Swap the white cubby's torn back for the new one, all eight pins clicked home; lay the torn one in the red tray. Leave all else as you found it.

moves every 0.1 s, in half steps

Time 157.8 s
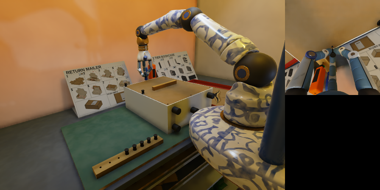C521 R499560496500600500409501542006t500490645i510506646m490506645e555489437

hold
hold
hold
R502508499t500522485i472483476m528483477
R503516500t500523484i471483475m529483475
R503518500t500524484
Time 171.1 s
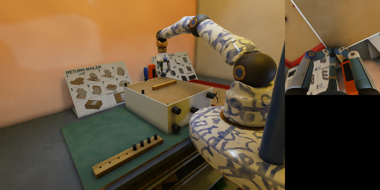C521 R530567517500600500409500542006t500490645i509506645m490506645e567495445

R500496500t500501500i499500500m501500500
Rt500499500i501500500m499500500
Rt500499499i501501499m499501499
R500496500t500499499i501501499m499501499
R502492499t500498499i501501499m498501499
R502474499t500490500i508504500m492504500
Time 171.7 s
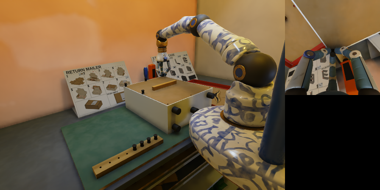C521 R530566517500600500409500542013t500486645i513508646m487508645e567495445

R499456493t500487501i510505501m489506501
R491450471t500491501m492504501e512464483
R482454444i504502501m497502501
R474470412
R465488386
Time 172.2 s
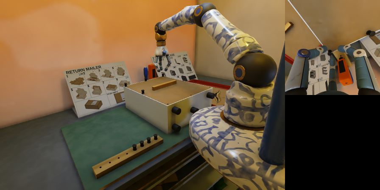C521 R527556507500600501409500542034t500475646i522513646m478513646e570483438

R460498370
R461498369
R460500370
R458500368
R457498367
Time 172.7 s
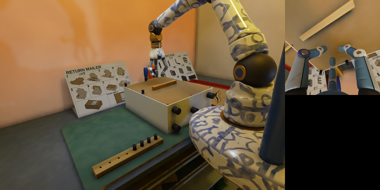C521 R516556472500600501409500542034t500475646i522513647m478513646e570464418

R460498370
R458500368
R458500368
R458498368
R458498371
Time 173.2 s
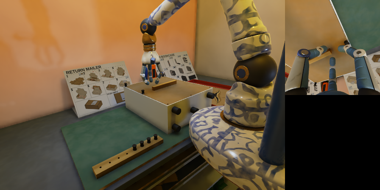C521 R506555437501600501409500542034t500475646i522513647m478513646e569455401

R457500370
R457500367
R460502370498500501500
R460510370e482498481
R458526374
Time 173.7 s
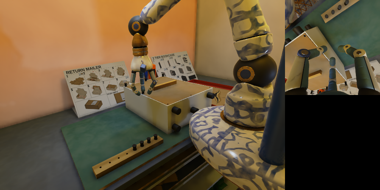C521 R496556403500600501409500543034t500475646i522513647m478513646e565453390

R460546380
R464568387
R468586399
R472594416
R479594434
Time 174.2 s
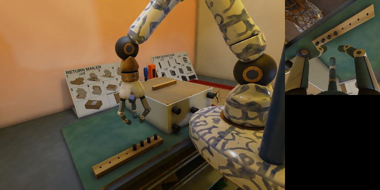C521 R487574375501600500409501542034t500475646i522513647m478513646e547460391

R487586459
R493574479
R498550494
R500530500
R501512502
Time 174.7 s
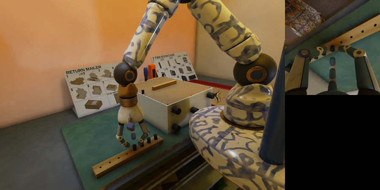C521 R485591369501600500409501542034t500475646i522513647m478513646e535468391

R500504503
R498502501
hold
hold
hold
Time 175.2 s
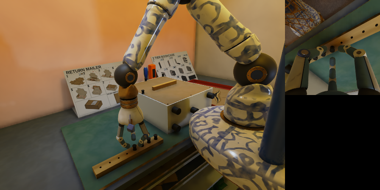C521 R485592369500600500409500542034t500475646i522513647m478513646e535468391

R501512502t500504500i496498500m504498500
R501522502
R498524501t500504500i496498500m504498500
R497518500t500504500i496498500m504498500
R500510500t500504500i496498500m504498500
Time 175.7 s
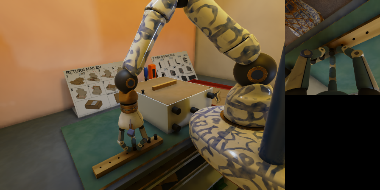C521 R485596369500600500409500543023t500481646i517510647m483510646e532470391

Rt500504500i496497500m504497500
R501502502t500504500i496497500m504497500
Rt500504500i496497500m504497500
R500500500t500504500i495498500m504498500
Rt500504500i495498500m504498500
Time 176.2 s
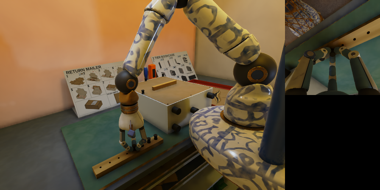C521 R485597369500600500409500543011t500486647i512507647m488507647e531471391

Rt500501500i498499499m501499499
Rt500507496i489493493m511494494
R500496500t500515491i480488485m520489486
R500492500t500520488i475486481m525486482
R500486500
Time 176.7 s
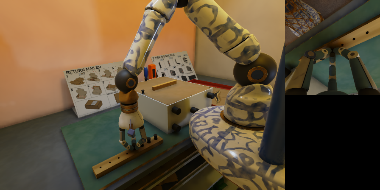C521 R485596369500600500409500542006t500488645i510505646m491505645e532470390

R500476500m523487483
R500464500t500518489
R503448503
R511422517
R521398532
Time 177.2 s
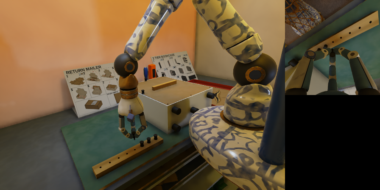C521 R486581372500600500409500542006t500489645i510506646m491506645e540464391

R534390550
R544392565
R553406583
R561424595
R568450604
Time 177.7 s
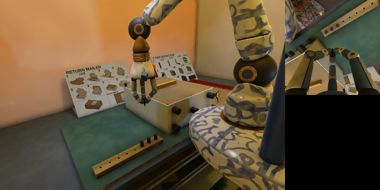C521 R499558392499600500409499542006t500489645i509506646m491506645e566452385

R573472611
R576488616i477485482
R577498618
R574500615
R577500618
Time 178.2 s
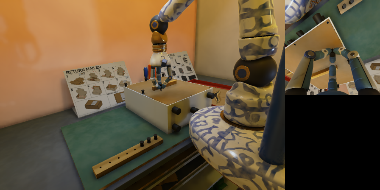C521 R518555421500600500409500542006t500489645i510505646m491506645e575450382

R576500616
R577502618
R575502619
R576502616e516512560
R577500618e520516564
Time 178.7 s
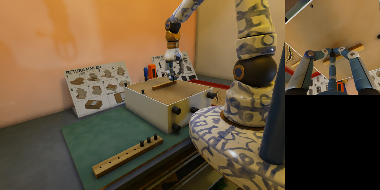C521 R536555449500600499409500542006t500489645i510505646m491506645e578451393

R576500616
R569502609502500499500
R564504600
R553510583
R540518561
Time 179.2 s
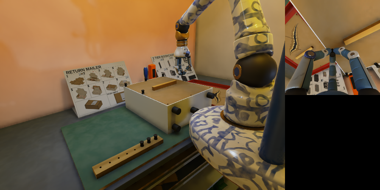C521 R554557477500600499409500542006t500489645i510505646m491506645e583457409

R521522535
R509520514
R503512503
R500506500
R500502500
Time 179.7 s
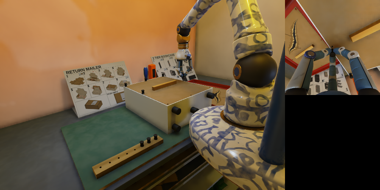C521 R556560480500600500409500542006t500489645i510505646m491506645e583460414

R500502500
Rm522486483
R500500500
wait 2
R500508500t500522486i472483477m527483478
R501514502t500523484i471483475m528483476
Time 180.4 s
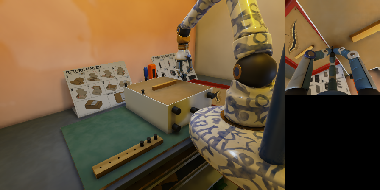C521 R556561480500600500409500542006t500489645i509505645m491505645e583460414

R501516502t500524484
R500516500i471482475
R500516500t500523485
R500516500
R500518500
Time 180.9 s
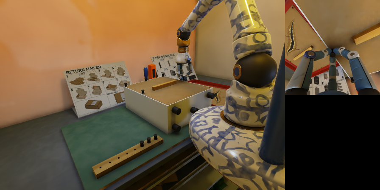C521 R556565481500600500409500542005t500489645i509505645m491505645e583461416

R502524499
R503528500
R503532500
R501526502i470483475m529483476
R501524502
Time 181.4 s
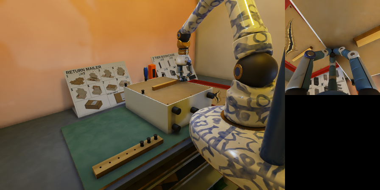C521 R556567480500600501409500542005t500489645i509505645m491505645e583462417

R501510502
R501496502
R501492502
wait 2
Rt500518489i476487482m523487483
R500496500t500506497i491495495m508495495
Rt500499500i501500500m499500500
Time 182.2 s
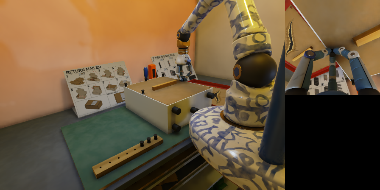C521 R556567480500600500409500542007t500488645i510505646m490506645e583461417

Rt500499500i501501500m499501500
R503496500t500499500i501501500m499501500
R502492499t500499499i501501499m499501499
R500474500t500494500i505503500m495503500
R496456495t500488500i509505499m490505500
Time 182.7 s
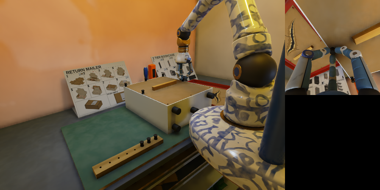C521 R556563481500600500409500542018t500482645i515508646m486508646e583461416

R485448473t500490501i510506500
R468452449t500495501i506503501m494503501
R450470417i502501501
R436490395
R429500383
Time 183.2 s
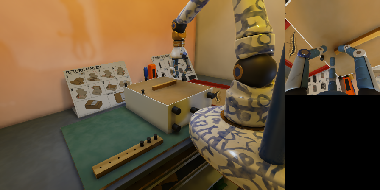C521 R544555461500600501409500542034t500475647i522512647m479512647e580454401

R427500381
R425500378
R427500381
R426500379
R426500379
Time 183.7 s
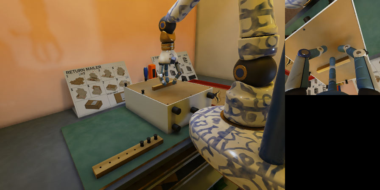C521 R525555430501600501409500542034t500475647i522512647m479512647e577450385

R426500379
R426500379
R426500379
R426502379
R427512381
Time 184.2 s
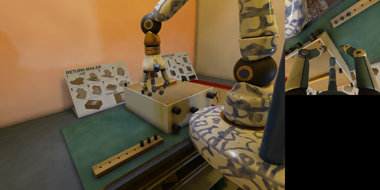C521 R507556398501600501409500542034t500475647i522512647m479512647e574449380

R428528385
R437560399e427526553
R447590417e409536557
R462608438e402544545
R474612456e405548529
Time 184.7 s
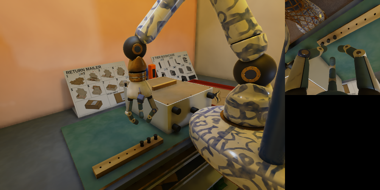C521 R494576376501600500409501542034t500475647i522512647m479512647e554457391

R485598476500500503500e423544517
R494580489
R499556496
R499532498
R498514501
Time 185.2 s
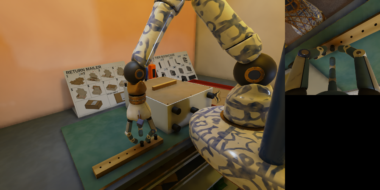C521 R492591374500600500410500543034t500475647i522512647m479512647e540465393

R500506500
hold
hold
hold
R500512500t500505500i496498500m504498500
R500524500
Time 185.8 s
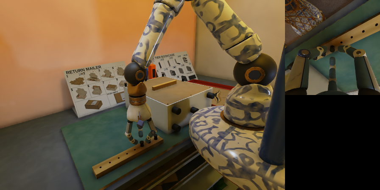C521 R492593374500600500409500543032t500476647i521512647m479512647e539466393

R500526500t500505500i495498500m505497500
R500518500t500505500i495498500m505497500
R501510502t500505500i496497500m505497500
R500504500t500505500i496497500m505497500
Rt500505500i495497500m505497500
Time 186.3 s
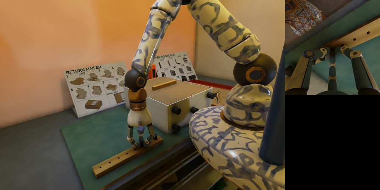C521 R492597374500600500410500543016t500485647i515508647m486508647e536468393

Rt500505500i495497500m505497500
R500500500t500504500i495497500
Rt500507496i490495494m510494494
Rt500514491i482490487m519489486
Rt500516490i480489485m521488485
